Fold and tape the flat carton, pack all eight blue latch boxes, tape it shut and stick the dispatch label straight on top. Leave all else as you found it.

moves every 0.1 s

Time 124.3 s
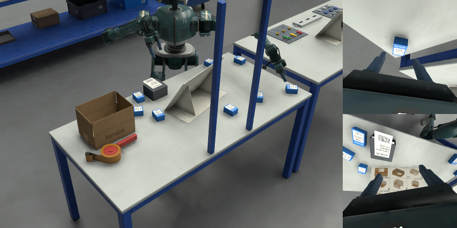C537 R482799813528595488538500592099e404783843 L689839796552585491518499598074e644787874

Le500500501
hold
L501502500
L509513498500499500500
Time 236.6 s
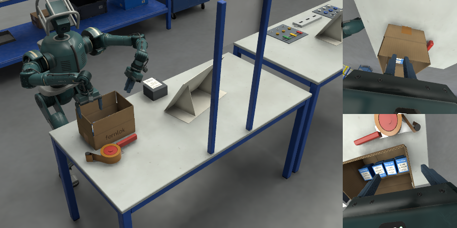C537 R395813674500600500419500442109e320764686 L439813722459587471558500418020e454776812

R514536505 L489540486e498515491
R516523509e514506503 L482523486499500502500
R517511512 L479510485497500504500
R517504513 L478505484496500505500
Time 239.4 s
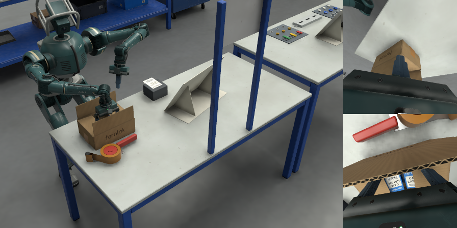C537 R414839686499600500418499443109e339777691 L422820747490590458597500476000e458772840

L478500491500480500500
L479501484499480500500
L480500480499480500500
L479500478499481500500
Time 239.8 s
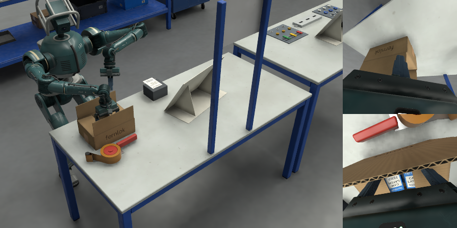C537 R414839686499600500418499443109e339777691 L413820740503590456600499505000e456766828

L479500478499480501500
L479500477498480500500
L480500475498480500500e479486457
L480500474499481500500
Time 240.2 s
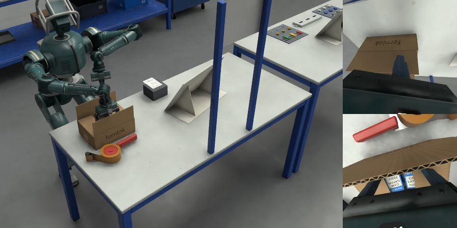C537 R414839686499600500418499443109e339777691 L404820731516589456594500533000e448761810

L483500474499482500500
L490500475499486500500
L500500476499490500500
L509502476
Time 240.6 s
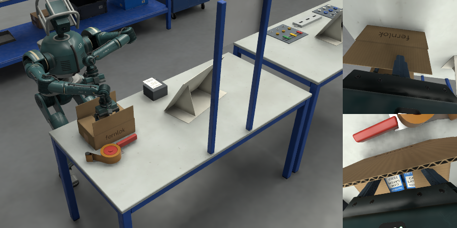C537 R414839686499600500418499443109e339776691 L401820720524588459586500550000e440759796

L514504477
L511503486
hold
hold
hold
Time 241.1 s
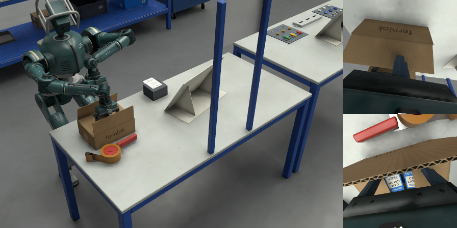C537 R414839686500600500418499443109e339777691 L403821715524588460586500550000e439761794

L509507489
L515513480500500500500e498508493
L517518478e497511491
R501502500 L514522481e498513492
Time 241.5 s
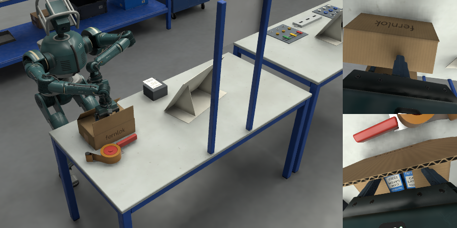C537 R414839686500600499418499443109e339777691 L408825710524589460586500551000e438764792

R501495500 L511525484
R501487500501501500460 L508526488
R500479499502505500460 L506522492
R498475497502510500460e497486501 L504517495
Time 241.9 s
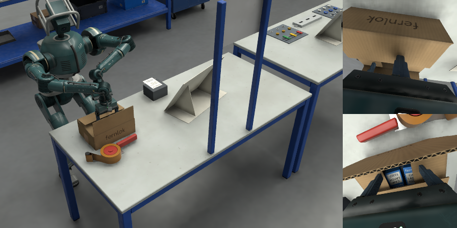C537 R414834686499600501416500445094e339775691 L411834705524588460586500551000e438769789

R497476496503515500466
R496481495503518501500 L501506499
R496484495504519501500 L501505499
R497484495504518501500
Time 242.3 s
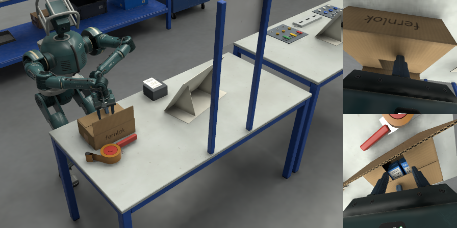C537 R412825685500600505406501467060e338771691 L411835705524588459586500550000e438770788

R497484495503518501500
R497484495503519501500
R496483495504519501500e497491501
R497483495504519501500
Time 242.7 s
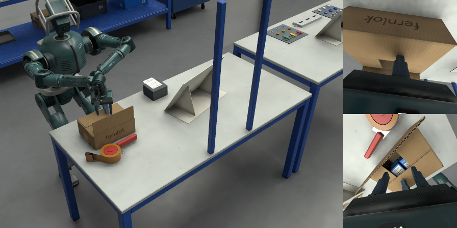C537 R411818683501599510400501495060e336768691 L411835705524588459586500550000e438770788

R498485495504518501500
R500488494504518500460
R502492492504518499500
R505496491505519498500
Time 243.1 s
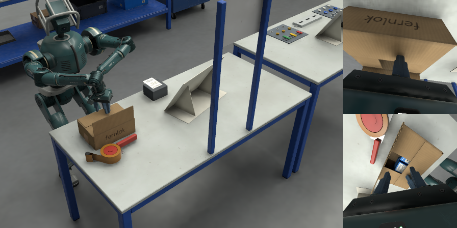C537 R410812680504599515402501521048e336766691 L411835705524588459586500550000e438770788

R507499489505519497500
R508499489505518497500
R508500489505518497500e502500500
R509500489505518497500
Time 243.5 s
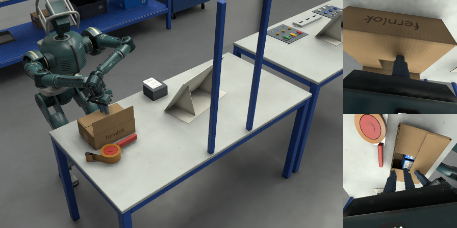C537 R413811676513597520412502547020e336768691 L411835705524588459586500550000e438770788

R508500488505518497500
R508500488505518497500
R508500488505518497500
R508501488505518497500
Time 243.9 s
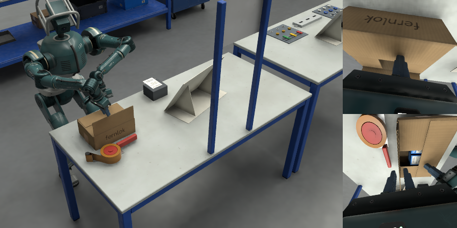C537 R417811671523595522428502569020e336769691 L411835705524588459586500550000e438770788

R506507488505515496500
R503515488505512496480
R498522493504507496500
R493523500503503497500e479509489
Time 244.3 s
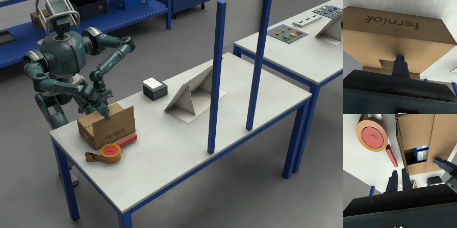C537 R418814668533591523442501581007e333773688 L411835705524588459586500550000e438770788

R487523509e474505489
R484518516501500500500e471501489
R484504522
R483508524
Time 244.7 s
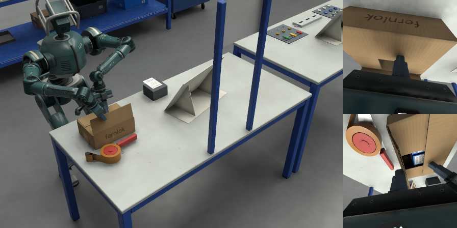C537 R412820673536590524443501582000e321773684 L411835705524588460586500550000e438771788

R483514524
R484517523
R487521520
R489523518
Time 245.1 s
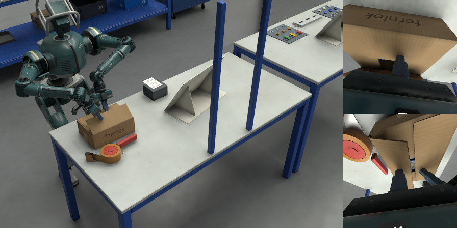C537 R406826681536590523443501582000e312775682 L411835705524588460586500550000e438771788

R492527515e493506498
R494528512
R496519507
hold
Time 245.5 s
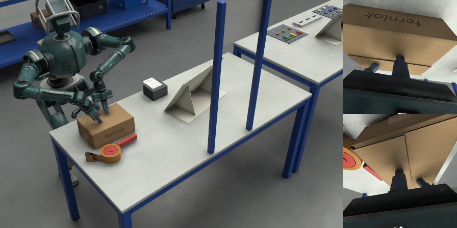C537 R404835685536590524443501582000e309777681 L411836704524588459586500550000e438770788

R499504502
hold
R500501500 L500501501
R503490495 L498490504
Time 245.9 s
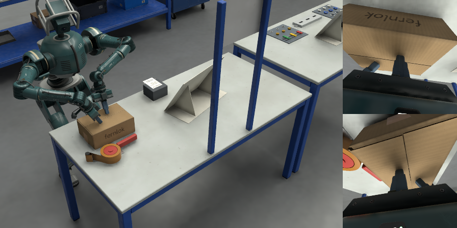C537 R403835686535590524442500582000e309778681 L411835704524588459586500550000e438770788

R507476490 L495476509
R510466486 L491467514
R511461483499500501500 L490464517e502478513
R510457481497499503500e521479508 L494464523501503500500e505477519
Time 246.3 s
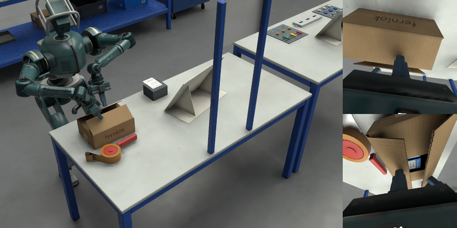C537 R407823680534591524442500582000e314774683 L408823710524588459586500550000e439763792

R508453479494498506540e527474512 L500468530502507500540e511480527
R503454476489496511540e534472517 L508475538502512500540
R498460474485494516540e539472523 L516482545503515500540
R492472473481493520540 L523488551504519500540
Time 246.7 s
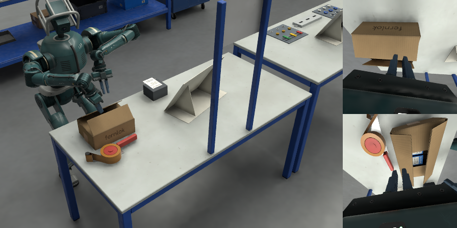C537 R408804670519597513438502578017e328762689 L411812725518589459593499537018e446758808

R489487473479493522537 L528493554504521500540
R487508472479493523500 L531495555504522499540
R489526473480493523500 L533496554505522499540e514516567
R490544474481493521500 L534496553505523500540e507517566
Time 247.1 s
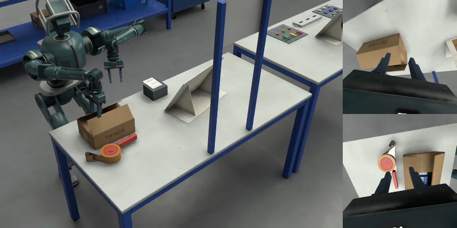C537 R403805659486598485429501571053e342761697 L424809748506591460600496506054e456764836

R493551477483493518500 L534496554505523500540
R495537486489496511500 L532496556505522499500
L529495557505521499500
R499500499 L526495559505521500500
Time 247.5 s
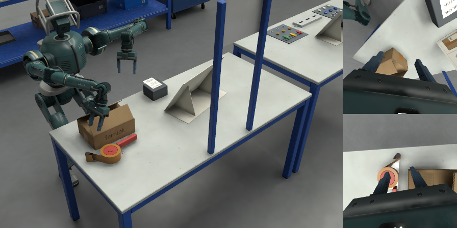C537 R401819653472590468425500566054e346767698 L438807771495594466597496474090e455772861

L524495561505522500500
L524496560505522500500
L524495560505521499500
L526495561505521499500
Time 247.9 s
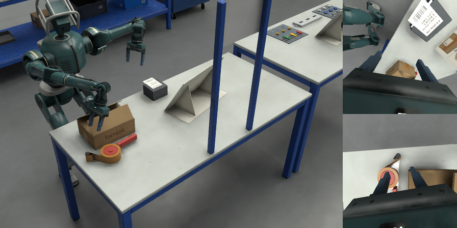C537 R401819653472591468425500566054e346767698 L448804796486596474584498445094e449779879

L526495556504520500500
L517498535503513500500
L506500513
L501500502
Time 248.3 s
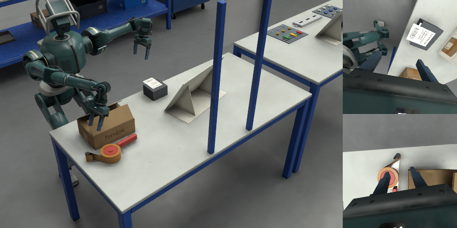C537 R401819653472591468425500566054e346767698 L455803811482596481572500430094e444782886

hold
hold
hold
R501501500
hold
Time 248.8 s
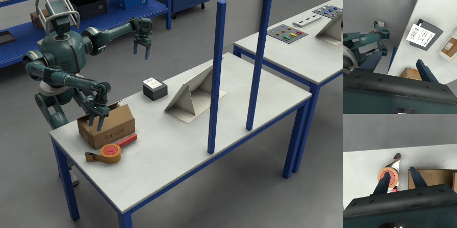C537 R401819653472591468425500566054e346767698 L455803811482597481572500430094e445782886

hold
L500500500500501500500
hold
hold
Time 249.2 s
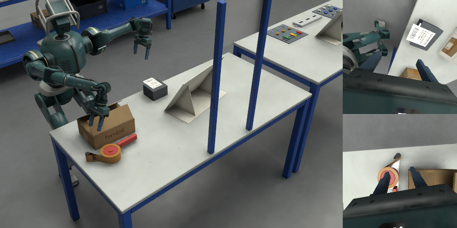C537 R401819653472591468425500566054e346767698 L455803811482597482571500430094e445782886

B501502499
B504506497
B508512493
B511518490
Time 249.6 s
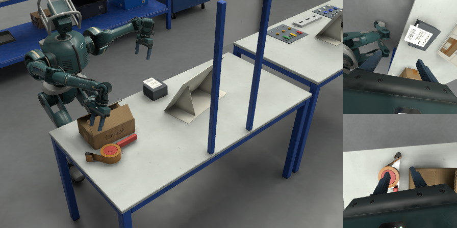C537 R403819653472591469426500567054e348767698 L459803810482597482570500429094e448782885

L501501500 B514524487
B517529484
B520532482
B521534481
